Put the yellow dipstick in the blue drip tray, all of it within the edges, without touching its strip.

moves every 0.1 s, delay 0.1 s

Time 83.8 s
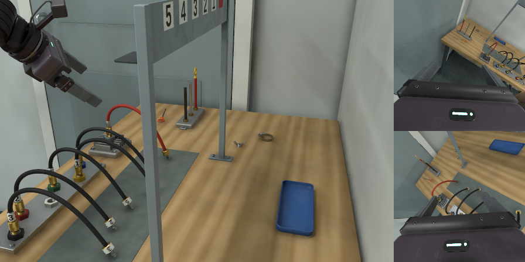C523 R443547430551568553544533416110e374540340 L340550566588547498512475404110e235568531

hold
B502501495
B509503482
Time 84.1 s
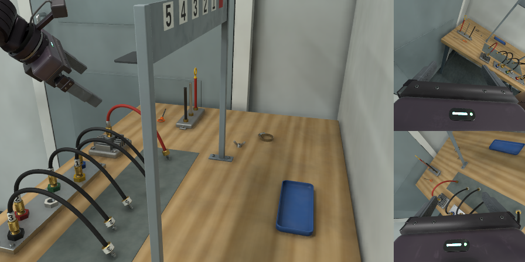C523 R443547429551567553543533416110e373540340 L340550566588547498511475404110e235568531

R500500500 L500500500 B517505464
B524507450
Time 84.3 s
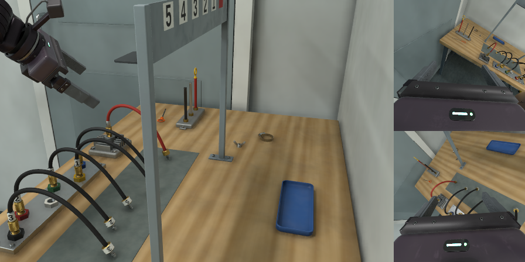C523 R443547425554567550539533414110e370540340 L348550567588547494506475403110e242568538

B529508441
B531508437
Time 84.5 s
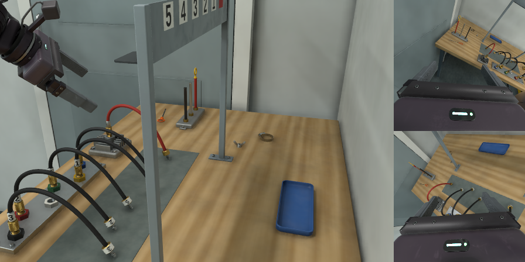C523 R445547420558567545531533411110e364540341 L363550570587547486498475403110e254568550

B530508439
B526507446
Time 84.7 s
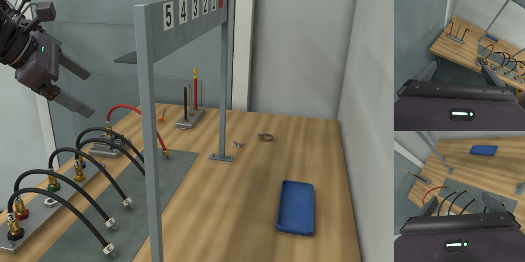C523 R446547413562568539522533408110e357540343 L379551571585547477488475404110e269568561

B519506458
B511504474
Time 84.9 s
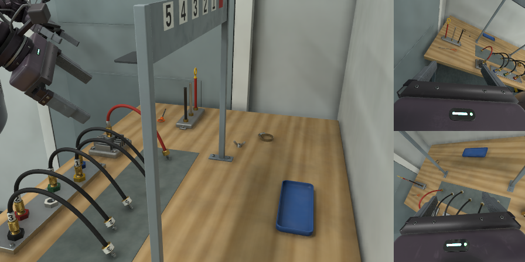C523 R447547408565568535516533407110e353540344 L391551570583548471482474405110e280568568

B504501491
hold
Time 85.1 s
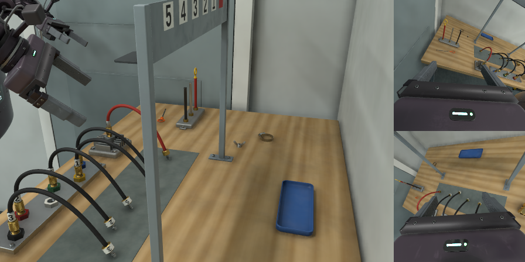C523 R446547407566568533514533407110e351540344 L394551569583547470480475405110e282568570

hold
hold
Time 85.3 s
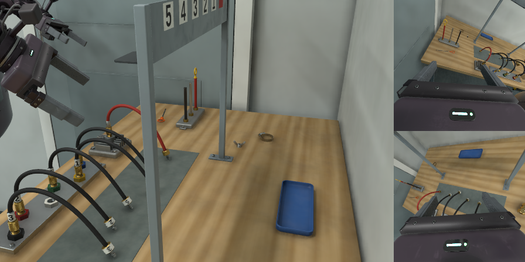C523 R446547406566567534514533407110e352540344 L393550569583547470480475405110e282568569

hold
hold
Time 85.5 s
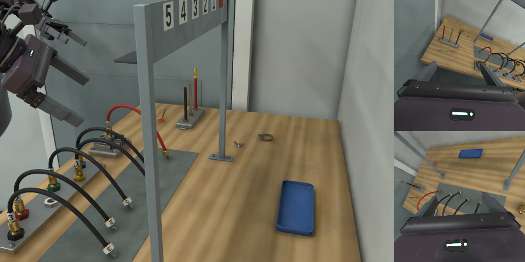C523 R446547406566568534514533407110e352540344 L393550569583547470480475405110e282568569

hold
hold
L512501500500500501460
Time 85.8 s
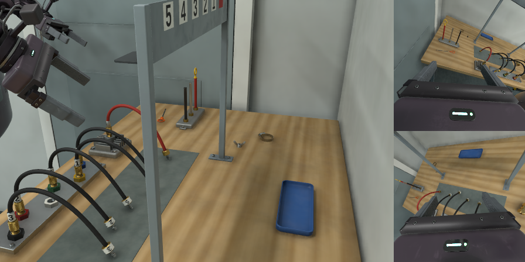C523 R446547407566568534514533407110e352540344 L393550569583547470480475405110e282568569

L527504500500500503460
L541506501501499504460
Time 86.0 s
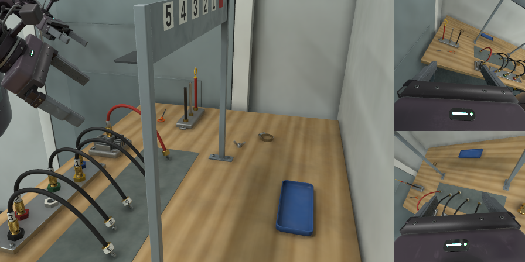C523 R446547406566567534514533407110e352540344 L397551569582548470480474405110e285565574

L550505503501499505500
L554504502501499505460e544472542
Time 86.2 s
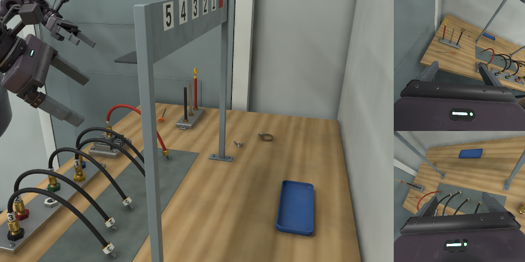C523 R446547407566568534514533407110e352540344 L407552570580552471482474405087e292558583

L554504502501499505500
L554503503501499505500
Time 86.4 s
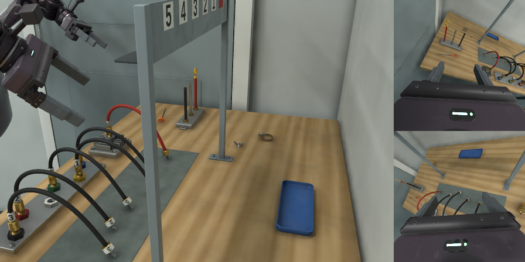C523 R446547407566568534514533407110e352540344 L419553570578555471483474405063e303552592

L554504502501499505500
L553504502501498505500
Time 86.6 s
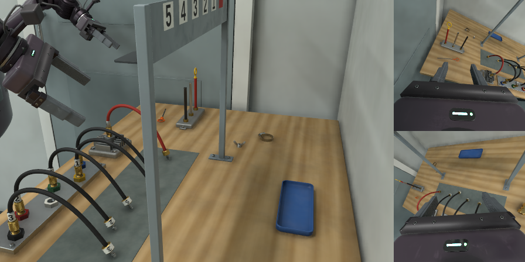C523 R446547407566568534514533407110e352540344 L431554571575559471484474405055e316546598

L553503502501498505500
L553504502501499505500
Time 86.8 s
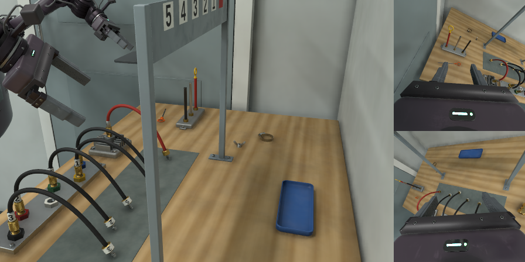C523 R446547407566568534514533407110e352540344 L443556571573562472486473405055e329543601

L553505502501499505500
L553507501501499505500e558486496
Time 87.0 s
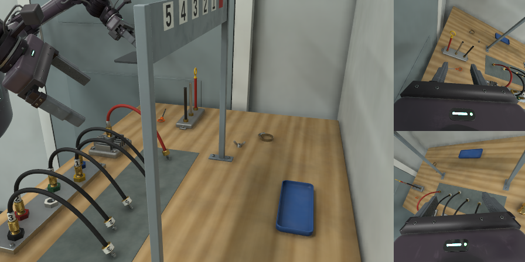C523 R446547407566568534514533407110e352540344 L455557572570566473488473404055e343540602

L552509500501499505500
L551511499501499505500
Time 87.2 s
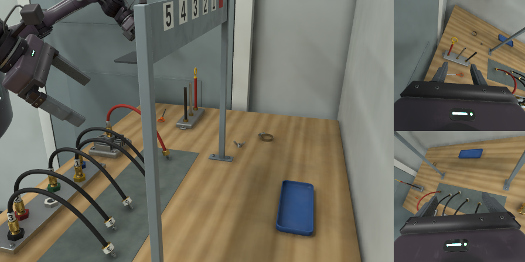C523 R446547407566568533514533407110e352541344 L467559572568569473489473404055e355537600

L548515497501499505500
L536516497501499504500
